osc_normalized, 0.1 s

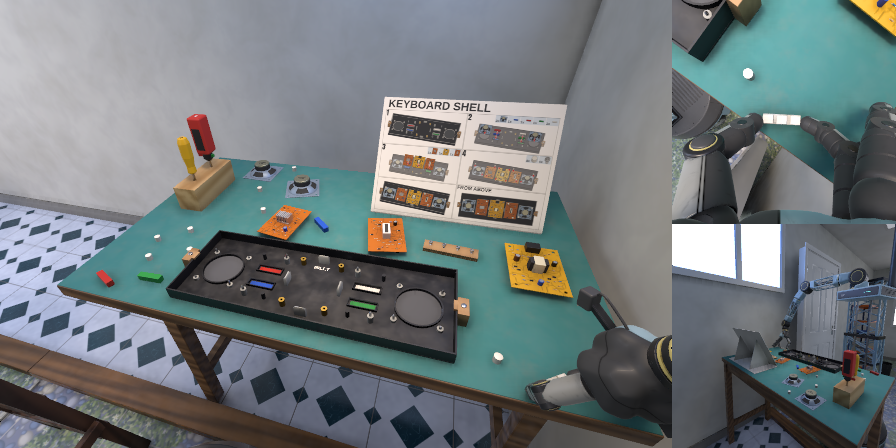R 462 -568 24, 28 29 -91, 71 -70 0, 50, tips 0 -41 176, 30 114 166, 0 32 178, -30 114 166. Base. Camera 87 -413 523, 69 41 -60, 48 -88 -4

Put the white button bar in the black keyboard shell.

[0.004, 0.003, 0.008, -0.051, 0.046, 0.007, 0.54, 0.000, 0.000, 0.000, 0.000, 0.000, 0.000, 0.000, 0.000, 0.000, 0.000, 0.000, 0.000, 0.000, 0.000, 0.000]
